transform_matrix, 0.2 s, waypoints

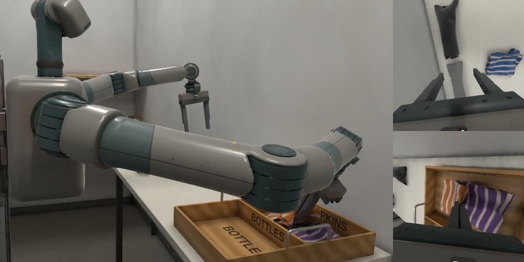R 687 -247 62, 0 50 -86, 0 -86 -50, 3. L 688 489 190, 17 1 -99, -99 0 -17, 93. Base. Camera 10 -1048 445, 40 90 -16, 92 -40 4
right matrix: 1.000 0.002 -0.002 0.687 0.003 -0.864 0.504 -0.247 -0.001 -0.504 -0.864 0.062; gripper: 0.003
left matrix: 0.003 -0.986 0.166 0.688 -1.000 -0.002 0.005 0.489 -0.005 -0.166 -0.986 0.190; gripper: 0.093
base: 0.000 0.000 0.000

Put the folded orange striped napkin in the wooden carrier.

right matrix: 1.000 0.003 -0.005 0.686 0.005 -0.844 0.536 -0.255 -0.003 -0.536 -0.844 0.054; gripper: 0.000
left matrix: 0.004 -0.986 0.164 0.688 -1.000 -0.004 0.001 0.489 -0.001 -0.164 -0.986 0.190
base: 0.000 0.000 -0.001
